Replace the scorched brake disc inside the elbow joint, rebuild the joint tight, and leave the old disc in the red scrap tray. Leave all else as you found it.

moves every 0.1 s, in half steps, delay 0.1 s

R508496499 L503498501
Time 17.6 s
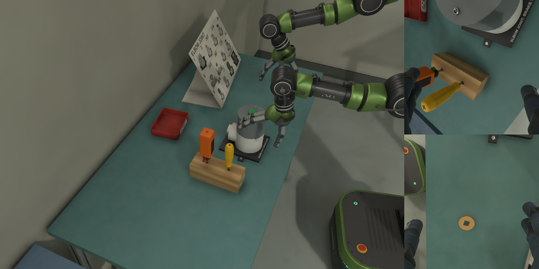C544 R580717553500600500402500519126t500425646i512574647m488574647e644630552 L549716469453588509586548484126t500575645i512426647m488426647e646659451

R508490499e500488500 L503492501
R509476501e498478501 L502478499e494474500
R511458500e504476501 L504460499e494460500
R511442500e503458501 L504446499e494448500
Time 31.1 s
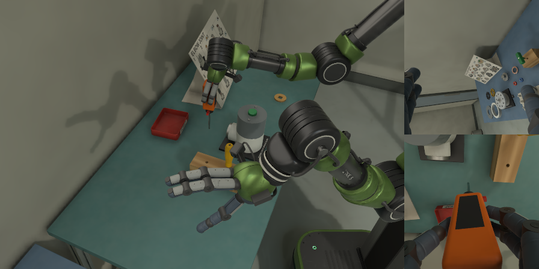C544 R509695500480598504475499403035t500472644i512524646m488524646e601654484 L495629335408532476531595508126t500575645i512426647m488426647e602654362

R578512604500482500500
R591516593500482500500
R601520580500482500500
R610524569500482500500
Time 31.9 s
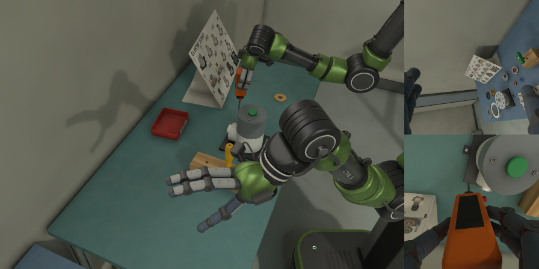C544 R541703525480598499495498400035t500472644i512524646m488524646e634669491 L495629335408532476531595508126t500575645i512426647m488426647e602654362

R551532518
R529522509500496500500
hold
R504500501
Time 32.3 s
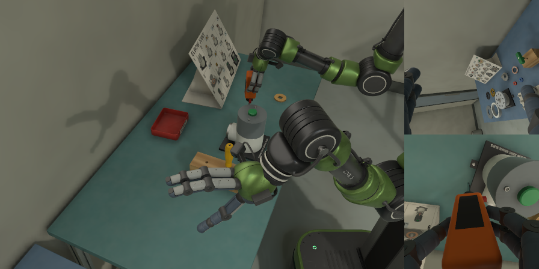C544 R547708528480598498498498400035t500472644i512524646m488524646e641670490 L495629335408532476531595508126t500575645i512426647m488426647e601654362

hold
hold
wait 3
R501500497
hold
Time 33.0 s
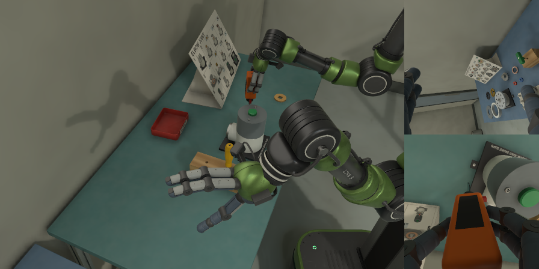C544 R547708528480598498498498400035t500472644i512524646m488524646e641670490 L495629335408532476531595508126t500575645i512426647m488426647e601654362

hold
hold
R504498488499500503500
R505498479
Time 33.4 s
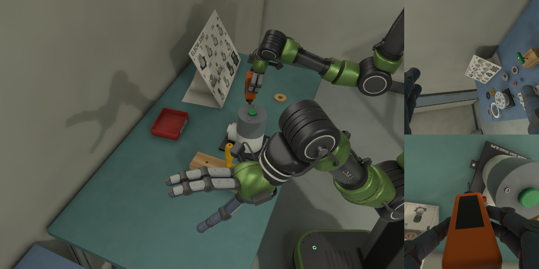C544 R547708527480598498498498400035t500472644i512524646m488524646e641670490 L495629335408532476531595508126t500575645i512426647m488426647e601654362

R505498473
R503498473498500501500t500536484i500468486m500468486
R502498476
R503498478
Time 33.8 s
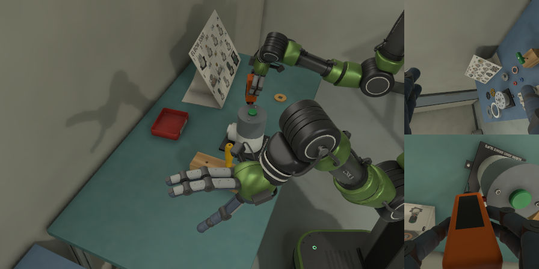C544 R548708523479598498498497400035t500472644i512524646m488524646e642671489 L495629335408532476531595508126t500575645i512426647m488426647e601654362

R502496482
R502496495
R504496516
R503492533
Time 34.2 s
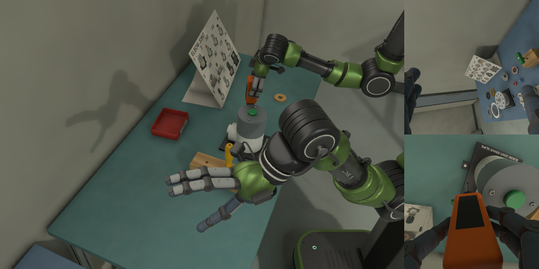C544 R548708522479598498498497400035t500472644i512524646m488524646e642671489 L495629335408532476531595508126t500575645i512426647m488426647e601654362

R503464537498494501500
R503430526500486500500
R505394507500478500500
R507374491500472500500
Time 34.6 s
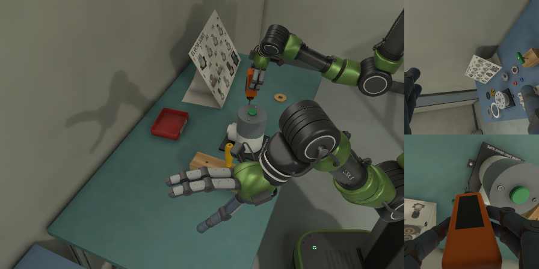C544 R548699526480598496505497400035t500472644i512524646m488524646e640670490 L495629335408532476531595508126t500575645i512426647m488426647e602654362

R511366473500468500500
R514372457500466500500
R520398438500468500500
R523432428500472500500
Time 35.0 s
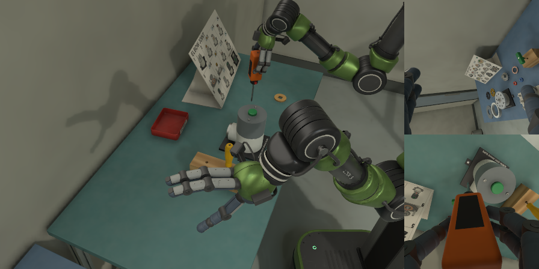C544 R550678520480598492524497403035t500472644i512524646m488524646e636669491 L495629335408532476531595508126t500575645i512426647m488426647e602654362

R519478440500480500500
R512512462500488500500
R505522485
R502514495
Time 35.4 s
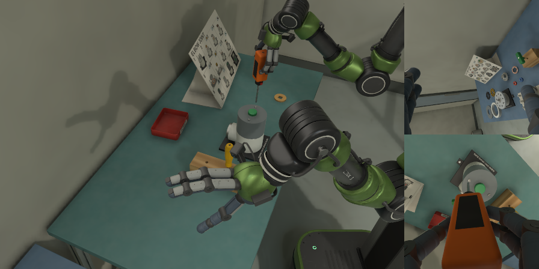C544 R552677512481598491533497406035t500472644i512524646m488524646e639670489 L495629335408532476531595508126t500575645i512426647m488426647e601654362

hold
hold
hold
hold
R504506501500498500500
